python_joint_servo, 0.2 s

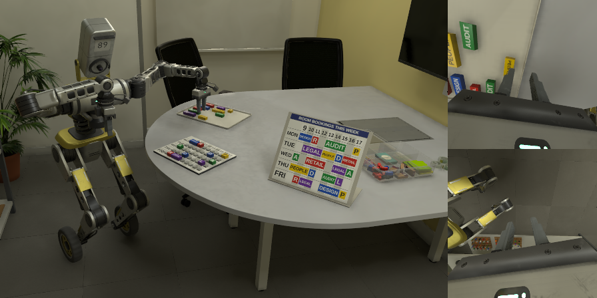R joints 114 36 -86 117 -64 97 8, 329 -98 173, 0 0 -100, 97 -25 0, 35. L joints 85 125 -78 113 -84 96 1, 172 554 75, 0 0 -100, 22 -98 1, 33. Torso joints 229. Base. Camera 1829 -867 896, -64 63 -44, 68 73 4
right.servo_j([1.998, 0.623, -1.500, 2.045, -1.115, 1.686, 0.139])
right.gripper.move(0.035)
left.servo_j([1.485, 2.183, -1.360, 1.966, -1.466, 1.680, 0.015])
left.gripper.move(0.033)
torso.move(0.229)
base.move(0.000, 0.000, 0.000)

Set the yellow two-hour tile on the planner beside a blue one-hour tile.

left.servo_j([1.478, 2.221, -1.427, 1.895, -1.490, 1.618, -0.091])
